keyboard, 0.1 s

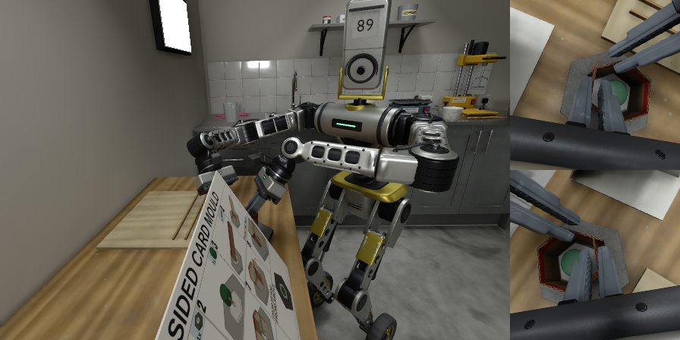R -79 358 624, 40 79 -47, -75 0 -66, 9. L -29 355 606, -60 79 -12, -19 0 98, 9. Base. Camera 1276, -1 36 93, 100 3 0

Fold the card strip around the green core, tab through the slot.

R> a1 r2 w1 L> r1
